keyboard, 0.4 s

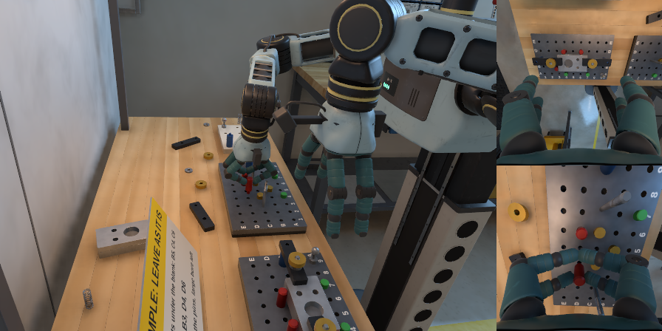R 37 460 724, -3 99 14, 97 -1 24, 0, tips 19 -7 108, 19 5 107, -19 13 109, -19 -14 109. L 133 266 397, 0 100 0, -18 0 98, 112, tips 19 66 131, 19 -66 131, -19 -66 131, -19 66 131. Base. Camera 516, 4 50 87, 100 -9 0

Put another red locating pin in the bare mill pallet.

R> thumb 0 1 -1 index 0 -1 0 middle 0 -1 -1 ring 0 1 -1
